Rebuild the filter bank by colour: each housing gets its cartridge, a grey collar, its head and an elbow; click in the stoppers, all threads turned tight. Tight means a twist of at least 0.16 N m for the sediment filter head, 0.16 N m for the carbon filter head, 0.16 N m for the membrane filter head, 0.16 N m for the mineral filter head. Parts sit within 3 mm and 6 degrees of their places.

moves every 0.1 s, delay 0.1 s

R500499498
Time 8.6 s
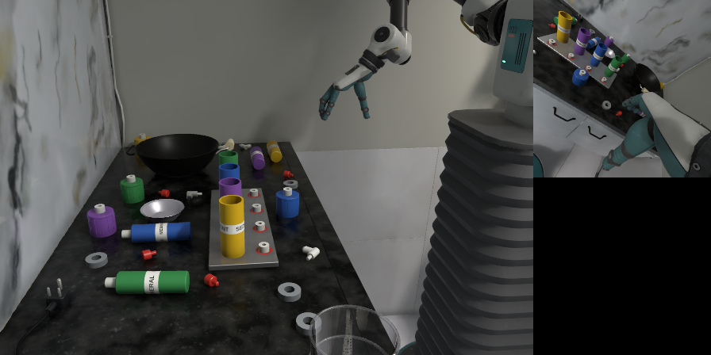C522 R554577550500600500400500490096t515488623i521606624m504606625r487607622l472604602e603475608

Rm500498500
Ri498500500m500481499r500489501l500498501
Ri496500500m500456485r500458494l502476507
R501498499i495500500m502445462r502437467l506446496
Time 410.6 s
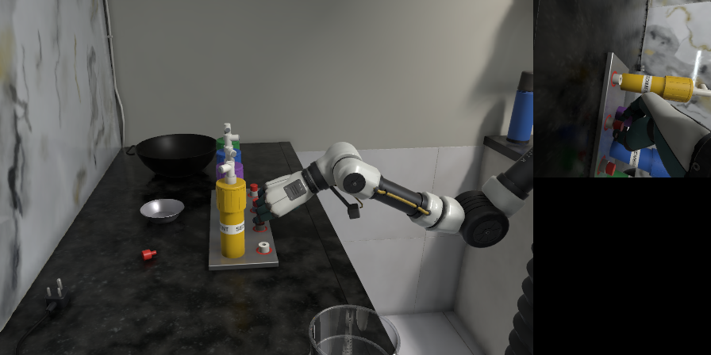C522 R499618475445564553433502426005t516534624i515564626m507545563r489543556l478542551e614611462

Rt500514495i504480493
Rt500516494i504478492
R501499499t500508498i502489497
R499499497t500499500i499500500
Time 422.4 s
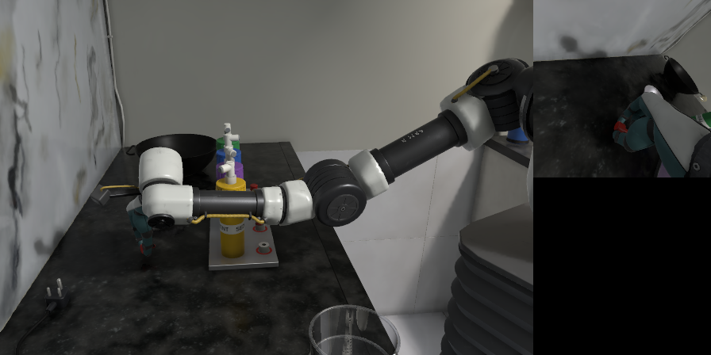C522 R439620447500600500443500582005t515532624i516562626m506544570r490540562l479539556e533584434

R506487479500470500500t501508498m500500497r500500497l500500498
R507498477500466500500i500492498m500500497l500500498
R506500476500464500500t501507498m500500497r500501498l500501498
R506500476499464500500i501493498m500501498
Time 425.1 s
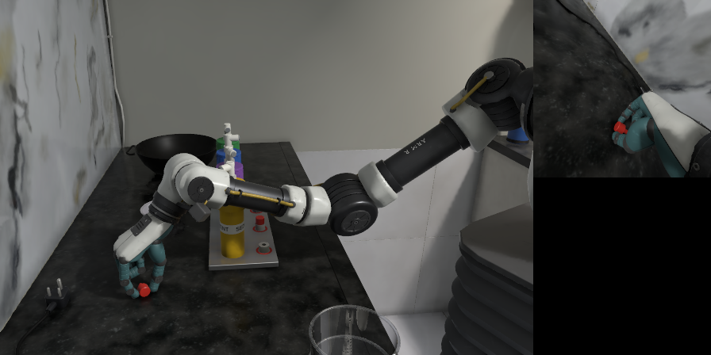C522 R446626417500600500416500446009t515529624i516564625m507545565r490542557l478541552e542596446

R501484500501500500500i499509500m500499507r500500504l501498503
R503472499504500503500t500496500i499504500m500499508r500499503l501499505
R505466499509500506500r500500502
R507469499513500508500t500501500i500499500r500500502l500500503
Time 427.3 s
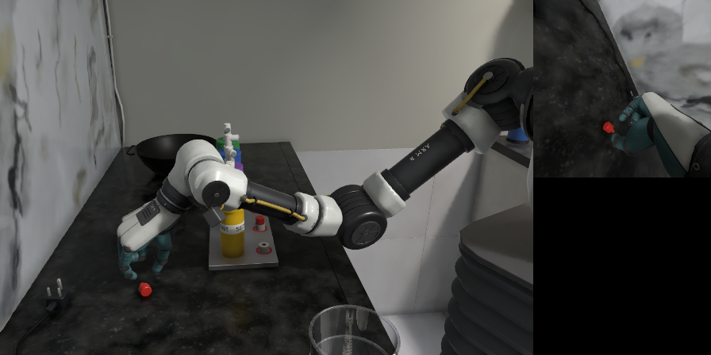C522 R448616418485596525416501446014t516527624i515568625m506543574r490540565l479539559e545600438

R504512492520499513500m500500501l500500501
R504514493519499512500t500494501i499505501l500500501
R503513496517499511500t500505500i500495500
R500512501511500508500i500495500
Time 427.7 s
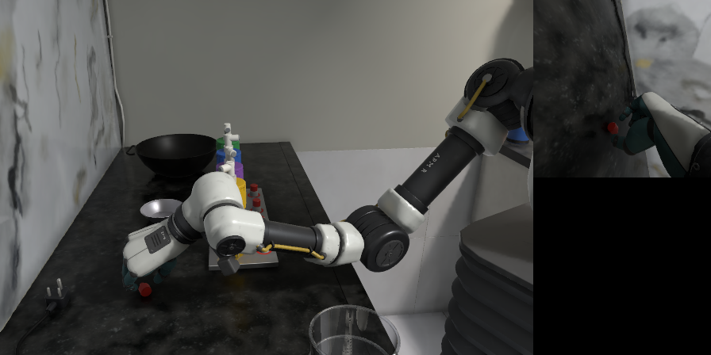C522 R448621416469582548416500445017t515525625i515569626m506543574r490540566l479539560e554606429

R498511505506500504500i500495500
R498506505t500505500i500495500
Ri500494500
Rt500500499i500498500
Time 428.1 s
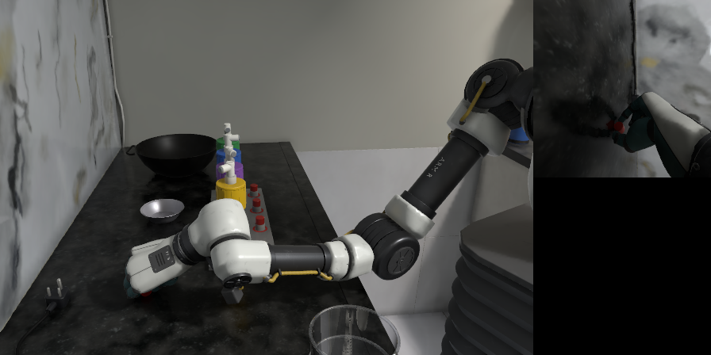C522 R447626417463574556416500445007t515531625i515564626m506543574r490540566l479539560e557608428

Rt500507497i501492497m500500499r500500499l500500499
Rt501514495i502486494m500500497r500500497l500500497
Rt502519494i503482493l501500497
Ri503483494m500500497r500500497
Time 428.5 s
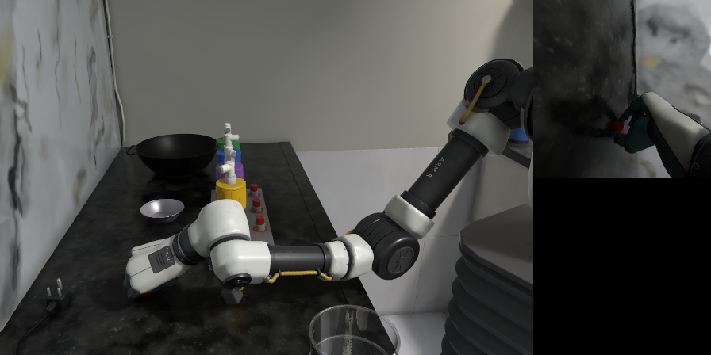C522 R447626417463574556416500445006t515532624i515561625m506544573r490540565l479539559e557608428

R501493500t501514496i502487496m500500497r500500497l501501497
R501485499t501511497i502489497m500500497
R504472501498502500500t501510497i501491497m500500497r500500497l500500498
R509461504494506500500t501508498i501492498m500500497r500500497l500500498
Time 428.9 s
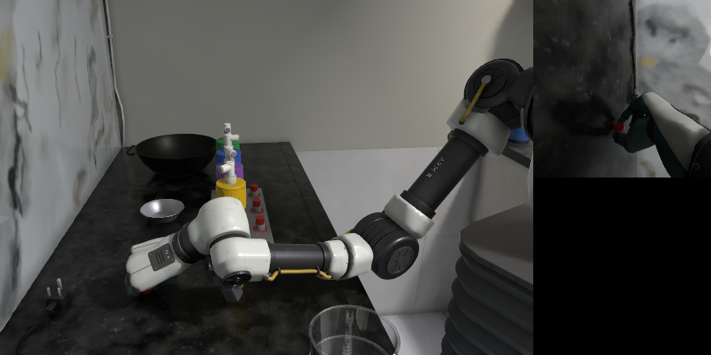C522 R447624417463574556416500445005t515532624i516562625m506544569r490540561l479540555e556608428

R517458509487511500500m500500497l500500498
R525464513479517500500t501507498i501493498m500500497r500501498l500501498
R532471514474520500500m500500497
R536474510472521501500t501506499i501493498m500501498l500501499
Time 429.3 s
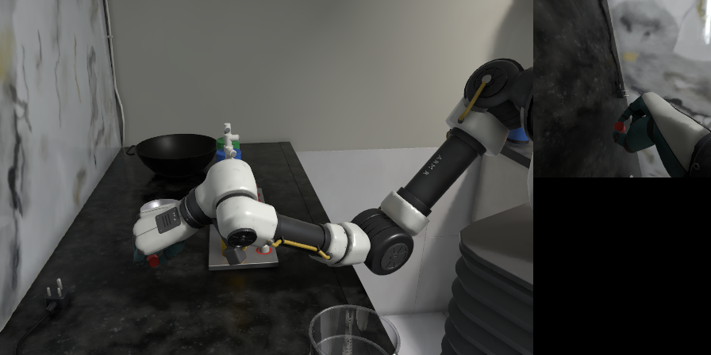C522 R453610420471583548410492458006t515532624i515562625m507544566r490540558l479540553e555607431

R536479504471520503500i501494498r499502499
R532485496470518506500
R528493491470516509500m500500501
R526501489471515513500r500500501l500500501
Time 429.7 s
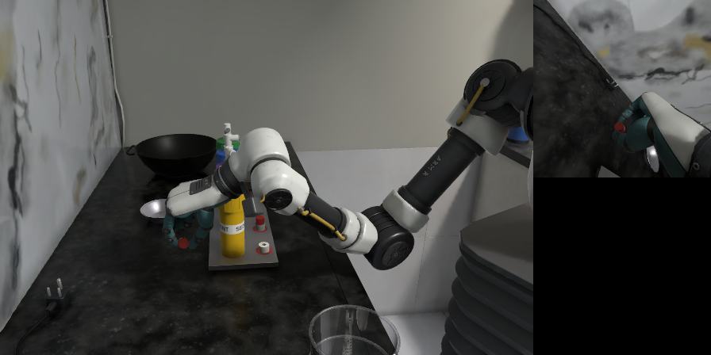C522 R467603421476595519403478489007t516531624i515562625m507545564r490542557l478541552e559611440

R530508493473516515500t500506498
R538510502475518517500
R547508514477521517500
R554505526479523516500
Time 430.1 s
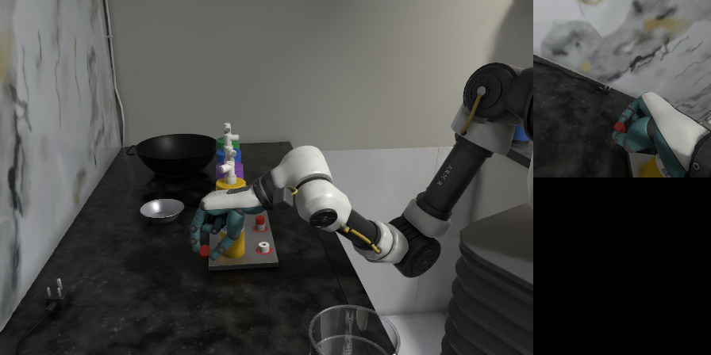C522 R478605418459591490410462522007t515532624i515562625m507545564r490542558l478541553e577620446

R554500535481525514500
R551497540482526513500
R540497543482528512500
R525500545482529510500
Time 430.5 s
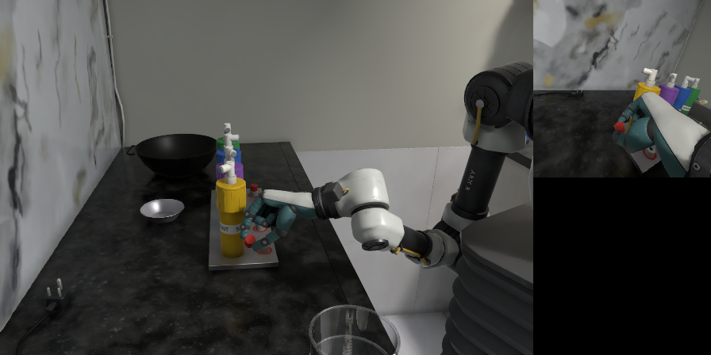C522 R497605431437576484432457560007t515531624i515562625m507545564r490542558l478541553e604623455

R510505542484528508500
R498513536487524505500
R495518525492518503500
R496519512496509501500
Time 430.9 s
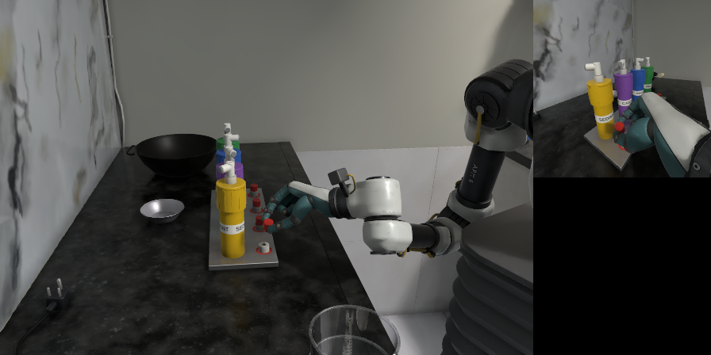C522 R503607448425565493464468588007t515531624i515562625m507545564r490542558l478541553e608620468

R499515503
R500507499500501500500
hold
hold
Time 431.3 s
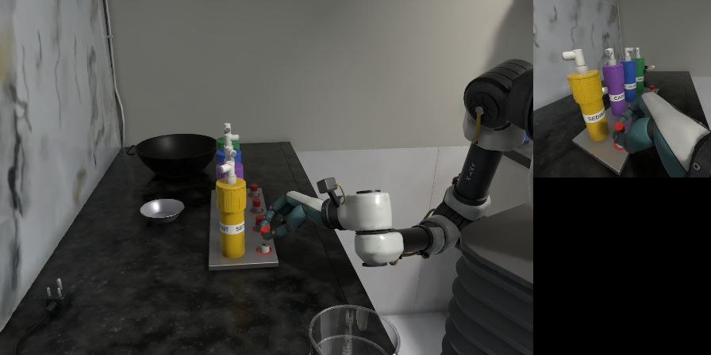C522 R502613452423564497472471591007t515531624i515562625m507545564r490542558l478541553e608619470

R500499499
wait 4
R499499498
hold
hold
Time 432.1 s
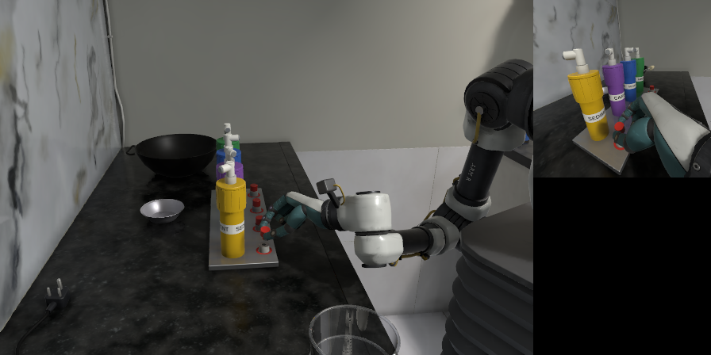C522 R502613452423564497472471592007t515531624i515562625m507545564r490542558l478541553e608619470

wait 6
R500502499
R499505499t501511497i501490497m500500501
R499506499t502517495i503484495
R500504499t502518494i503483494m500500499r500501499l501500499
